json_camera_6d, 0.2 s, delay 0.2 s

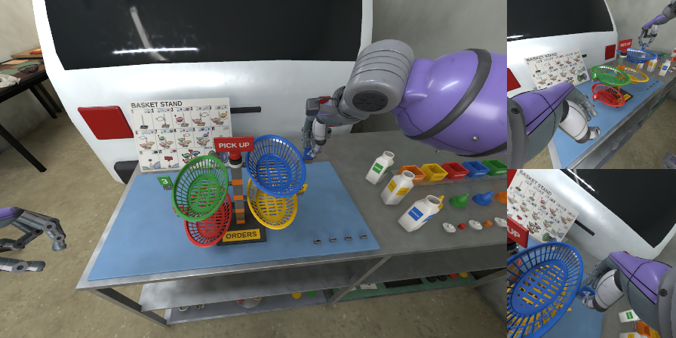R 142 -51 466, 0 72 69, -9 -69 72, 21, tips 15 29 124, 24 65 126, 7 65 126, -10 40 66. L -358 147 330, 49 71 51, -24 67 -70, 19, tips 15 -30 124, 23 -64 125, 6 -64 125, -10 -40 66. Base. Head -6 44. Camera 1389, 0 -72 -69
{"right": {"position": [0.142, -0.051, 0.466], "rotation": [-0.996, 0.065, -0.064, -0.091, -0.690, 0.718], "gripper": 0.021, "thumb": [0.015, 0.029, 0.124], "index": [0.024, 0.065, 0.126], "middle": [0.007, 0.065, 0.126], "ring": [-0.010, 0.040, 0.066]}, "left": {"position": [-0.358, 0.147, 0.330], "rotation": [0.840, -0.221, -0.496, -0.240, 0.668, -0.705], "gripper": 0.019, "thumb": [0.015, -0.030, 0.124], "index": [0.023, -0.064, 0.125], "middle": [0.006, -0.064, 0.125], "ring": [-0.010, -0.040, 0.066]}, "base": [0.000, 0.000, 0.000], "head": [-0.108, 0.760]}

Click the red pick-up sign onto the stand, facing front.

{"right": {"position": [0.144, -0.063, 0.453], "rotation": [-0.996, 0.049, -0.073, -0.086, -0.691, 0.717], "gripper": 0.022, "thumb": [0.015, 0.029, 0.124], "index": [0.024, 0.065, 0.126], "middle": [0.007, 0.066, 0.126], "ring": [-0.010, 0.040, 0.065]}, "left": {"position": [-0.358, 0.147, 0.330], "rotation": [0.840, -0.221, -0.496, -0.240, 0.668, -0.705], "gripper": 0.019, "thumb": [0.015, -0.030, 0.124], "index": [0.023, -0.064, 0.125], "middle": [0.006, -0.064, 0.125], "ring": [-0.010, -0.040, 0.066]}, "base": [0.000, 0.000, 0.000], "head": [-0.110, 0.760]}
